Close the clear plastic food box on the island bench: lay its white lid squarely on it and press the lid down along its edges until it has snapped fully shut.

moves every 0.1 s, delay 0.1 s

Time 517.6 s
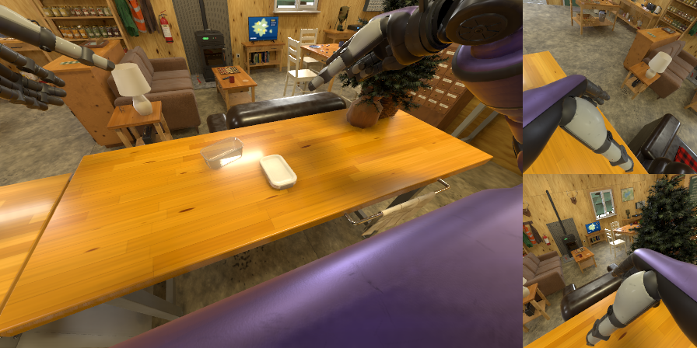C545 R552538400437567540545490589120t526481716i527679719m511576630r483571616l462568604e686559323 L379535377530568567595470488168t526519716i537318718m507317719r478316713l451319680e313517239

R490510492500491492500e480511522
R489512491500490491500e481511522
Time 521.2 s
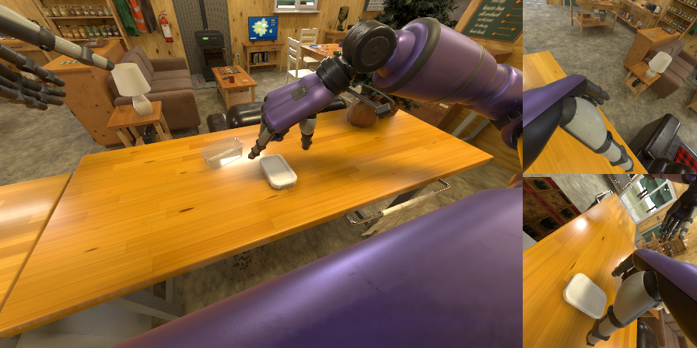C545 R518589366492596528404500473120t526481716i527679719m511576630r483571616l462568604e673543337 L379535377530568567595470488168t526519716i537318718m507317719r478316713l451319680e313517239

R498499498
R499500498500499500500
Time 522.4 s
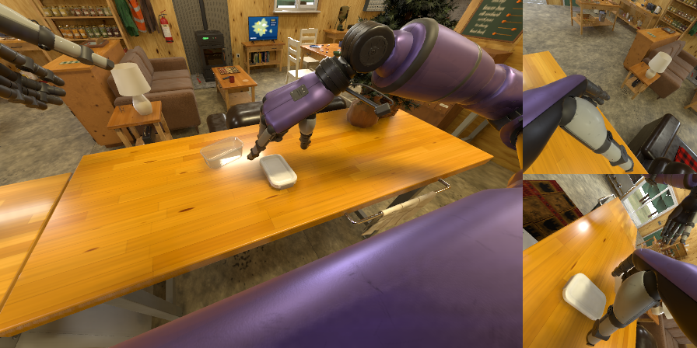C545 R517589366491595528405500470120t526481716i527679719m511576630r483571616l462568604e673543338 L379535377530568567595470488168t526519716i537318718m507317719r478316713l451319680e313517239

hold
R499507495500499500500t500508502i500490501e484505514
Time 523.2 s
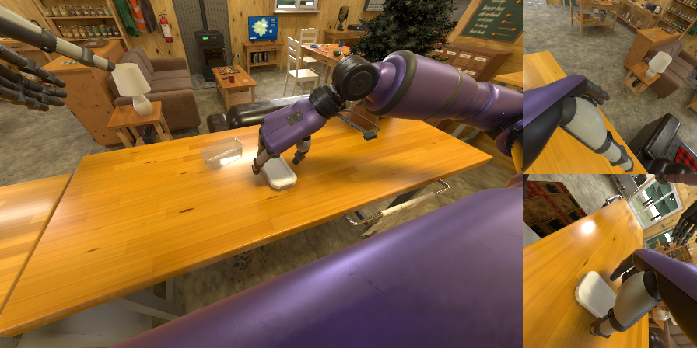C545 R517606363490596528406500466089t526501718i526656720m511576630r483571616l462568604e674549337 L379536377530568567595470488168t526519716i537318718m507317719r478316713l451319680e313517239

R501509498t500504500
Rt500503500i500493500m500500498r500500498l501500499
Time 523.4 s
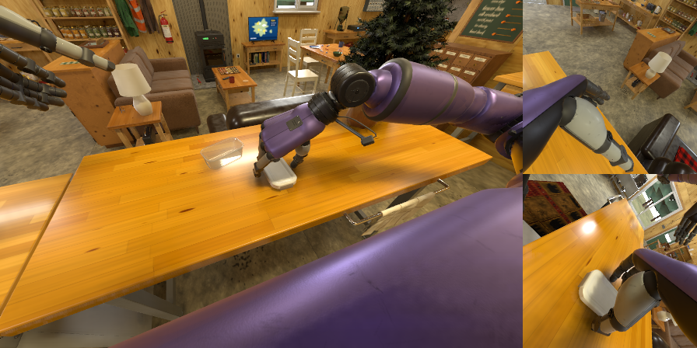C545 R517609363490595528406500466082t527507718i526653720m511576630r483571616l462568604e674551337 L379536377530568567595470488168t526519716i537318718m507317719r478316713l451319680e313517239

R500503499t501512501i501483500m500499494r500500495l501501496
Rt502522500i502474499r500500495l501501495
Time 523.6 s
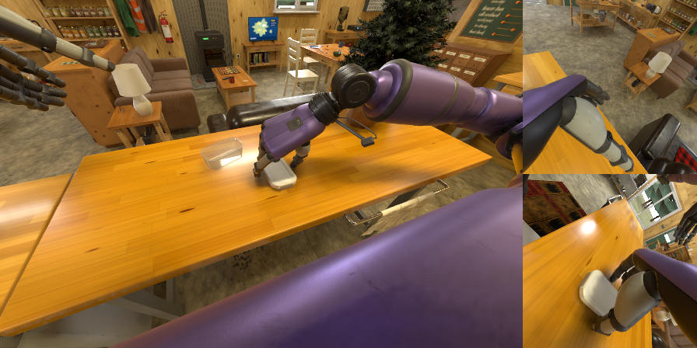C545 R517609363490595528406500466081t526507718i526653720m511576629r483571615l463568604e674551336 L379536377530568567595470488168t526519716i537318718m507317719r478316713l451319680e313517239

Rt502522499i502480499m500500494r499500495l501501496
Ri501486499m500500494r499500495l501501496
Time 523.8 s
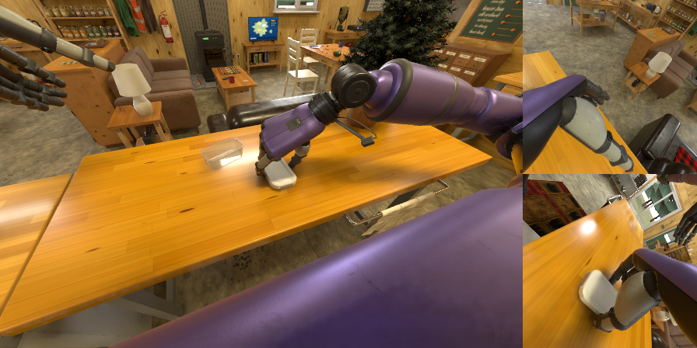C545 R517608363489595528406500466066t525516719i526639720m511576625r483571611l463569600e674551336 L379536377530568567595470488168t526519716i537318718m507317719r478316713l451319680e313518239

R501502499t502510499i501490499m500500495r500501495l501501496
R501499499m500500495r500501495l501501496
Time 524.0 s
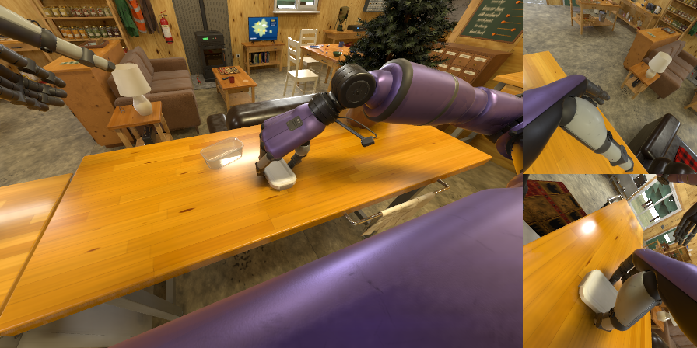C545 R517608363489595528406500466062t525519718i526637719m511576620r483571607l463570597e674551336 L379536377530568567595470488168t526519716i537318718m507317719r478316713l451319680e313518239

Rt501510500m500500495r500501495l500501496
Ri501489499m501500495r499501495l500501496
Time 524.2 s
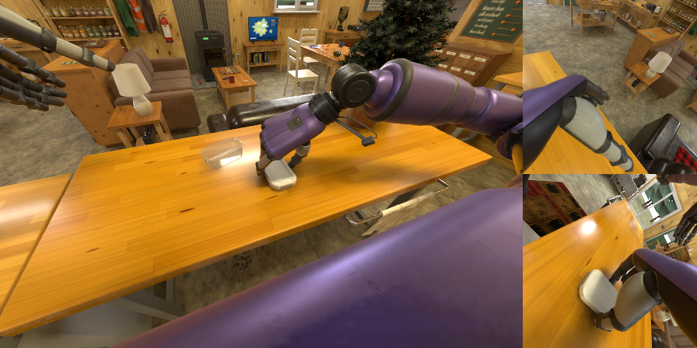C545 R517608363489595528406500466062t526519718i527637719m511576617r483571604l463571594e675551336 L379536377530568567595470488168t526519716i537318718m507317719r478316713l451319680e313517239

Rm501501495r499501496l500501496 L502499498
Rr499502497l500501497
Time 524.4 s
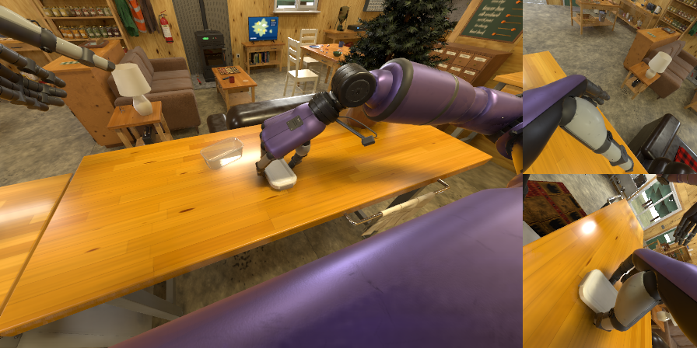C545 R517608363490595528406500466062t526518718i527637719m511576614r483572601l462572592e675551336 L379536377530568567595470488168t526519716i537318718m507317719r478316713l451319680e313517239

Rm500502497r500502498l500501498
hold
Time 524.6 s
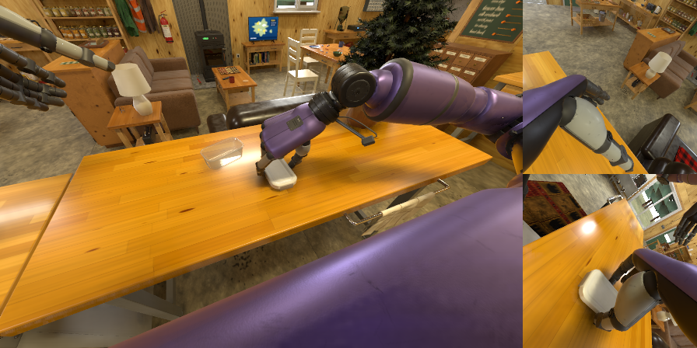C545 R517608363490595528406500466062t526518718i527637719m512577611r482573599l462573590e674551336 L379536377530568567595470488168t526519716i537318718m507317719r478316713l451319680e313517239

Rm500502499r500503498
hold
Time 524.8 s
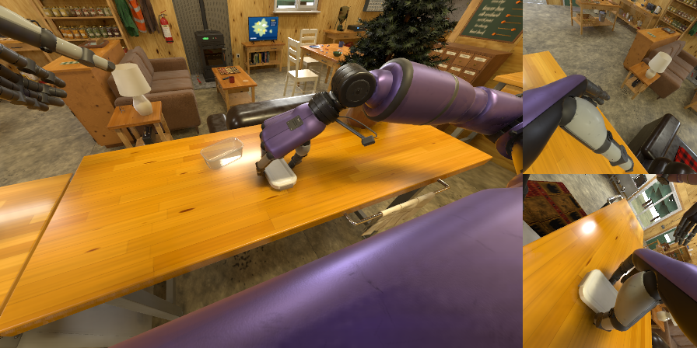C545 R517608363490595528406500466063t526518718i527637719m512578610r483573599l461573589e674551336 L379536377530568567595470488168t526519716i537318718m507317719r478316713l451319680e313517239

hold
R500494499
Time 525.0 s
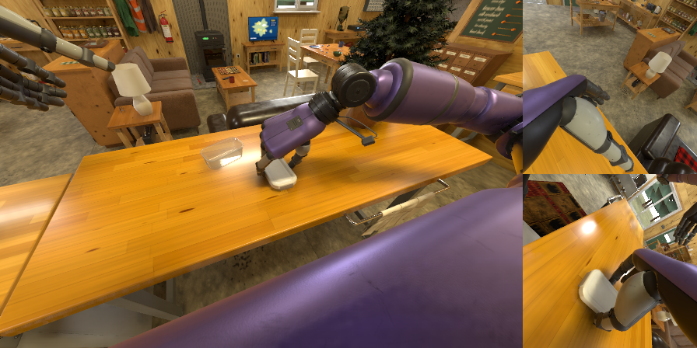C545 R517608363490595528406500466063t526518718i527637719m512579610r483575598l461573589e674551336 L379536377530568567595470488168t526519716i537318718m507317719r478316713l451319680e313517239

R500487499500501500500e483499516
R498478499501505500500e482494517
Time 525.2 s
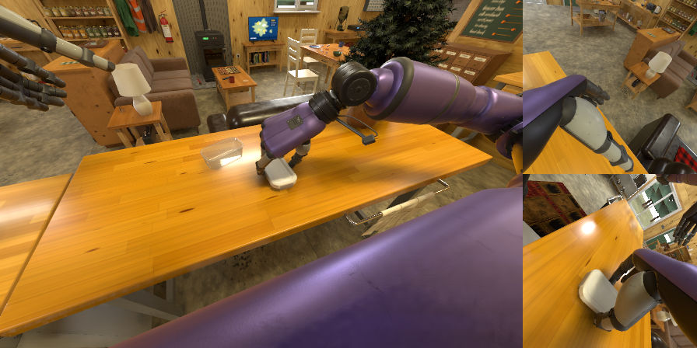C545 R517607363490595528406500466064t526518718i527637719m512579610r483575598l461573589e674551336 L379536377530568567595470488168t526519716i537318718m507317719r478316713l451319680e313517239

R496472499501509500500
R493466500501513500500
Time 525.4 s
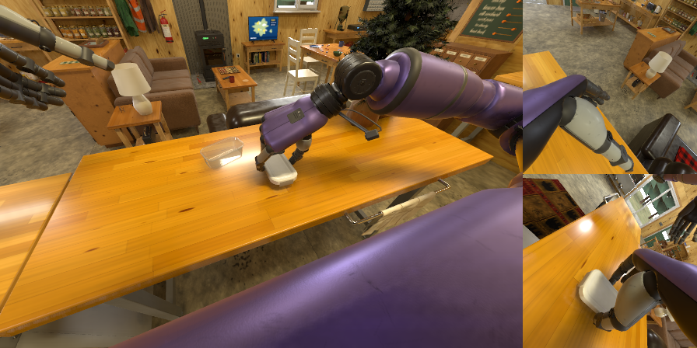C545 R516601363491595529404500471064t526518718i527637719m512579610r483575598l461573589e674548336 L379535377530568567595470488168t526519716i537318718m507317719r478316713l451319680e313517239

R490464500502516500500
R486464501502517500500
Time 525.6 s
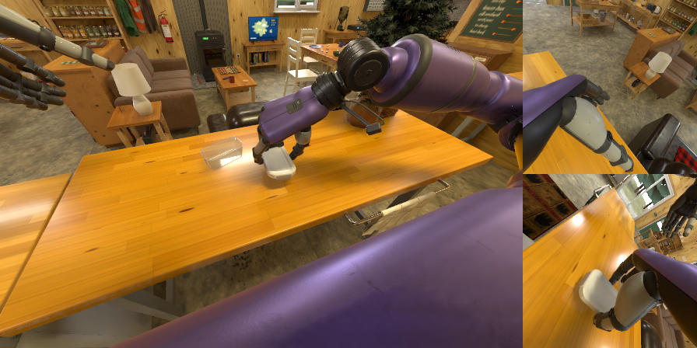C545 R515596364493595530402500478064t526518718i527637719m512579610r483575598l461573589e673545338 L379535377530568567595470488168t526519716i537318718m507317719r478316713l451319680e313517239

R482465502502517500500
R478467503503517500500e452481533
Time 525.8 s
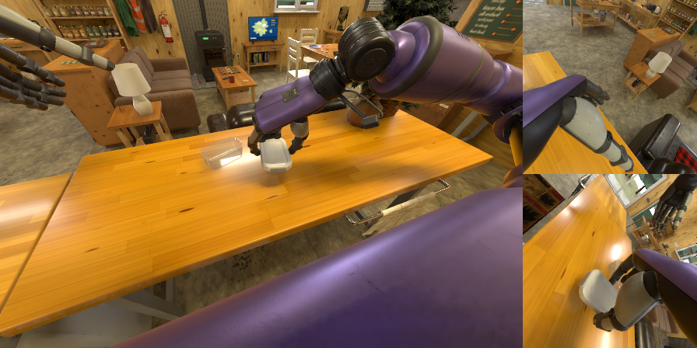C545 R512586365498595532400500495064t526518718i527637719m512579610r483575598l461573589e668541341 L379535377530568567595470488168t526519716i537318718m507317719r478316713l451319680e313517239

R475469504503517500500e448480533
R471473505503517500500e442481533
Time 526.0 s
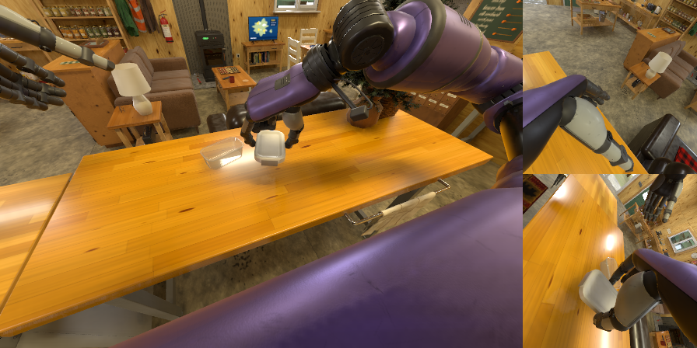C545 R508580367503595532400500509064t526518718i527637719m512579610r483575598l461573589e661535346 L379535377530568567595470488168t526519716i537318718m507317719r478316713l451319680e313517239

R468477506503517500500e438481531
R465481507503517500500
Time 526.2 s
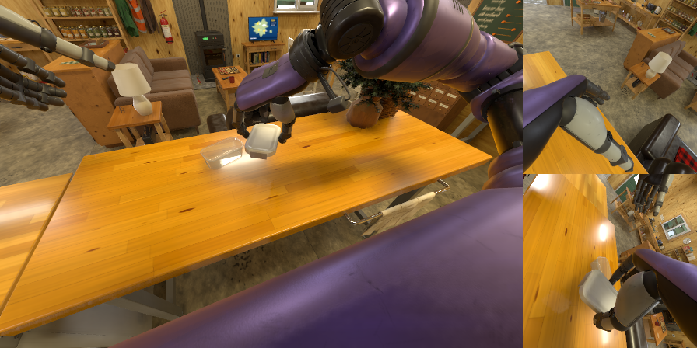C545 R502575369507594533403499523064t526518718i527637719m512579610r483575598l461573589e652530352 L379536377530568567595470488168t526519716i537318718m507317719r478316713l451319680e313517239

R464484507504517500500
R462487507504517500500
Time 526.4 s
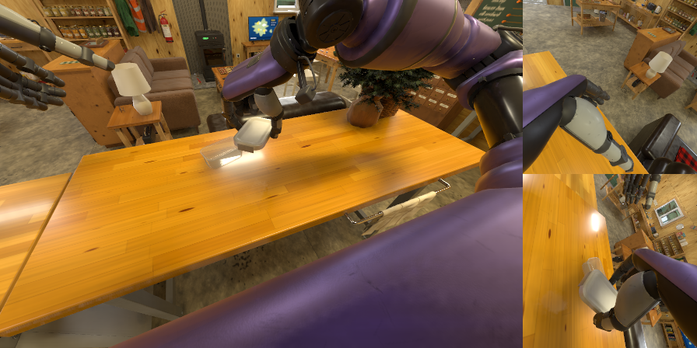C545 R495570371511594532407499536064t526518718i527637719m512579610r483575598l461573589e640522357 L379535377530568567595470488168t526519716i537318718m507317719r478316713l451319680e313517239

R461492507504517500500
R460496508504517500500
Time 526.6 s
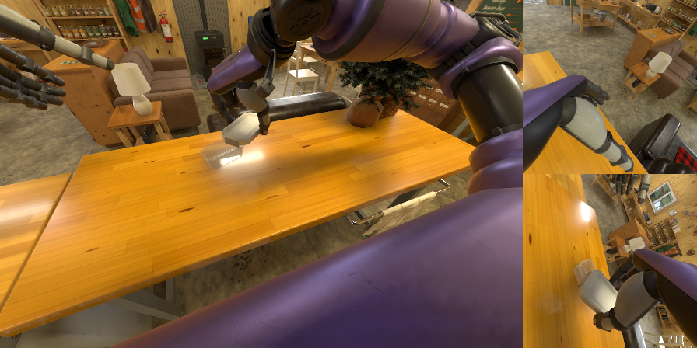C545 R488568373516594531413499549064t526518718i527637719m512579610r483575598l461573589e627517361 L379535377530568567595470488168t526519716i537318718m507317719r478316713l451319680e313517239

R460500509504517500500t499510499
R462503508504516500500e434501509
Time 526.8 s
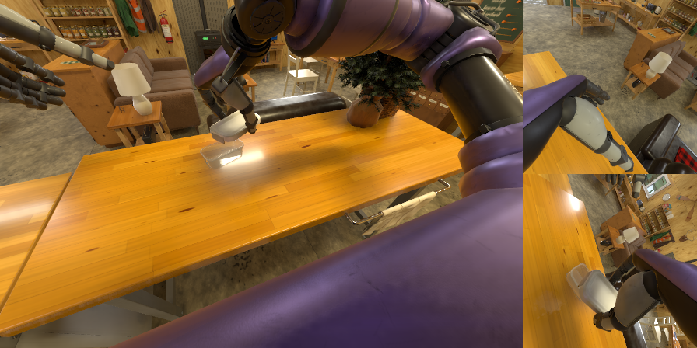C545 R482567375519593530418498558063t526518718i527637719m512579610r483575598l461573589e613513363 L379535377530568567595471488168t526519716i537318718m507317719r478316713l451319680e313517239

R464506507504515500500e439503506
R469507506504513501500e448508504
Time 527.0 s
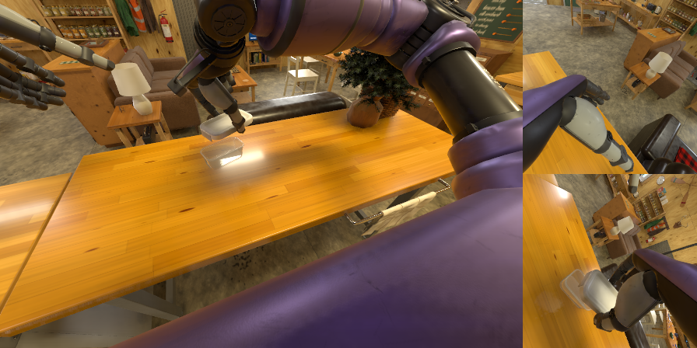C545 R474567377524593528427498568063t525518718i527637719m512579610r483575598l461573589e599510364 L379535377530568567595470488168t526519716i537318718m507317719r478316713l451319680e313517239

R475509505503510501500e458512503
R482509503503505501500
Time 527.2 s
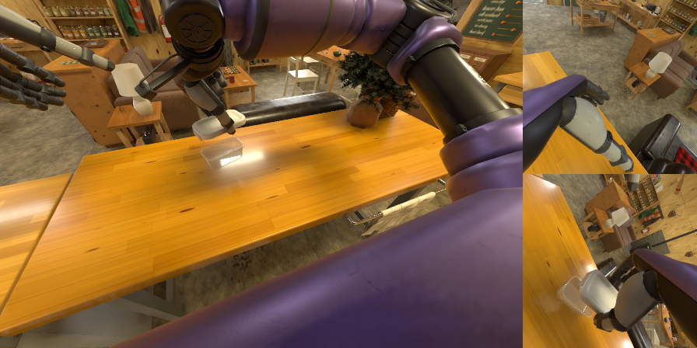C545 R466569380528592526437497578063t525518717i527637719m512579610r483575598l461573589e588508364 L379535377530568567595470488168t526519716i537318718m507317719r478316713l451319680e313517239

R487507501502501501500
R494504499
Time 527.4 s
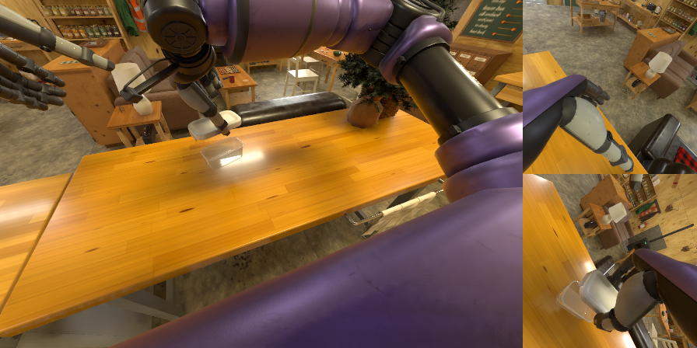C545 R463570381529592526440496580063t525518717i527637719m512579610r483575598l461573589e582508364 L379536377530568567595470488168t526519716i537318718m507317719r478316713l451319680e313517239

R498502498501499501500
hold
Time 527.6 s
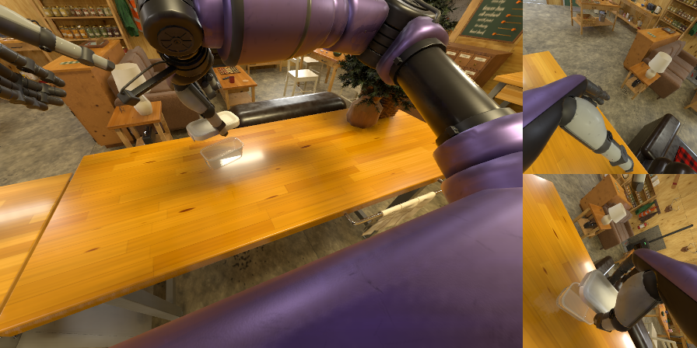C545 R462571381529592527440495580063t525518717i527637719m512579610r483575598l461573589e580508364 L379535377530568567595470488168t526519716i537318718m507317719r478316713l451319680e313517239

hold
hold
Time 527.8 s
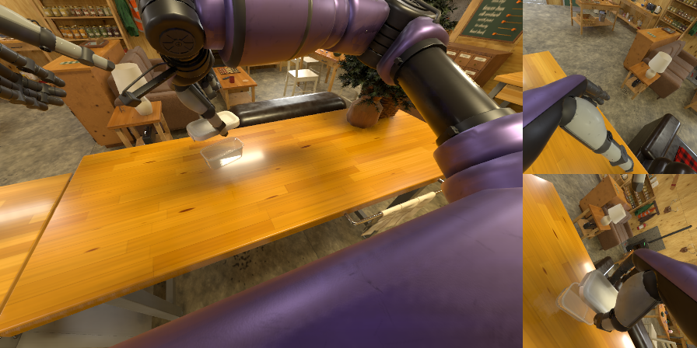C545 R462571381528592528439495579063t525518717i527637719m512579610r483575598l461573589e580508364 L379535377530568567595470488168t526519716i537318718m507317719r478316713l451319680e313517239

hold
R499501496
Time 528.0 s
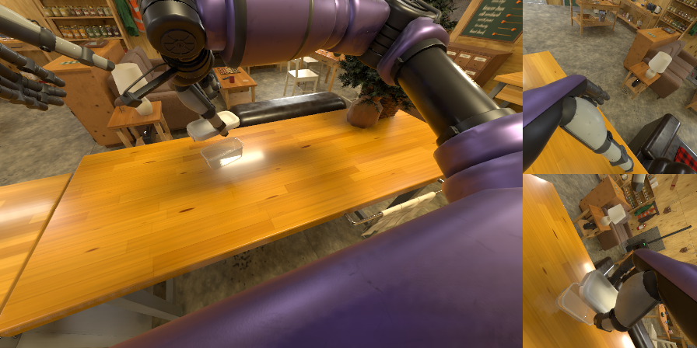C545 R462571381528592528439495579063t525518717i527637719m512579610r483575598l461573589e580509364 L379535377530568567595470488168t526519716i537318718m507317719r478316713l451319680e313517239

hold
R499501496
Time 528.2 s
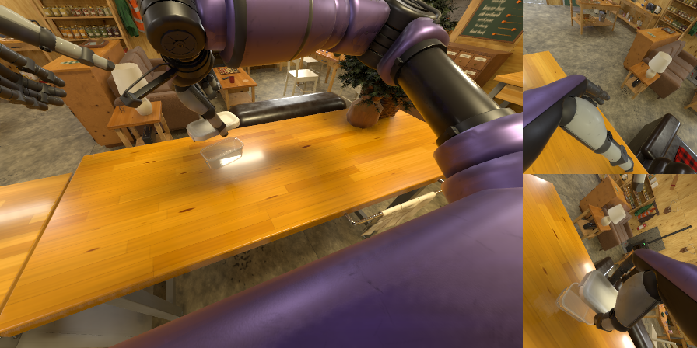C545 R461571381528592528439495579063t525518717i527637719m512579610r483575598l461573589e580509364 L379535377530568567595470488168t526519716i537318718m507317719r478316713l451319680e313517239

hold
R499500497
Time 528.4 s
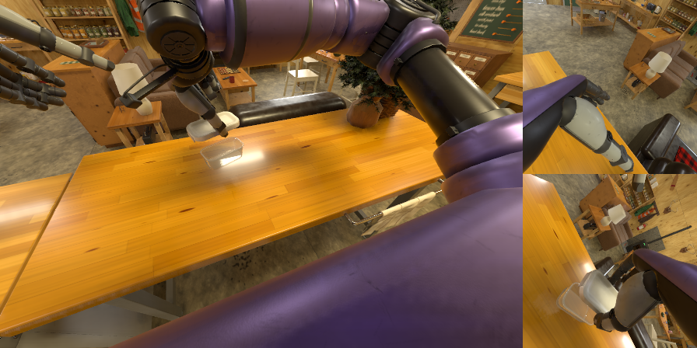C545 R461572381528592528439494579063t525518717i527637719m512579610r483575598l461573589e580509364 L379535377530568567595470488168t526519716i537318718m507317719r478316713l451319680e313517239

hold
R501505496501500500500
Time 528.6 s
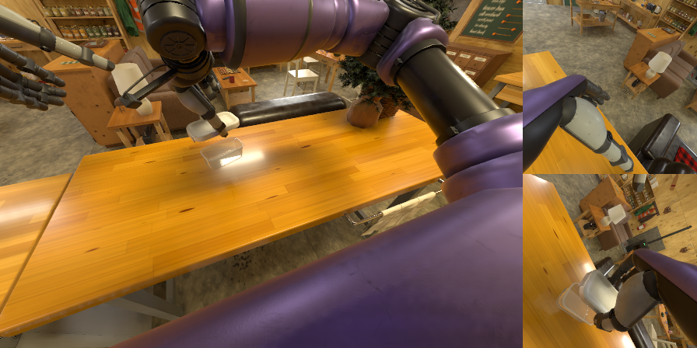C545 R461572381528592528439495579063t525518717i527637719m512579610r483575598l461573589e580509364 L379535377530568567595470488168t526519716i537318718m507317719r478316713l451319680e313517239

R505515494502499501500
R508526493504497502500t502510500
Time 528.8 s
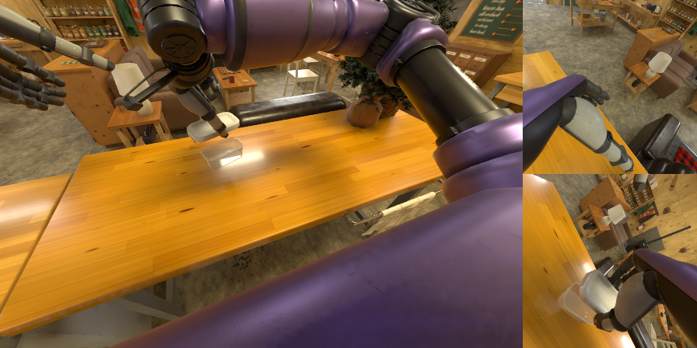C545 R462573381528592529439494579063t525518717i527637719m512579610r483575598l461573589e580509364 L379535377530568567595470488168t526519716i537318718m507317719r478316713l451319680e313517239

R508534493506497502500
R505535493505497502500e505530508
